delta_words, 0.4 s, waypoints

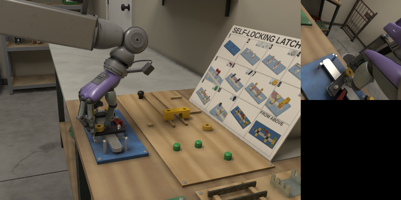R -120 330 688, 0 100 0, -78 0 -63, 30, tips 13 24 122, 24 69 123, 7 70 123, -8 29 70, -17 31 61. Base. Camera 376, 1 35 94, 100 -3 0

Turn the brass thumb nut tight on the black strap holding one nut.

R away 1 ccw 35 close 1t501500500i500500500m500500500r500502506l499501509 B500500500
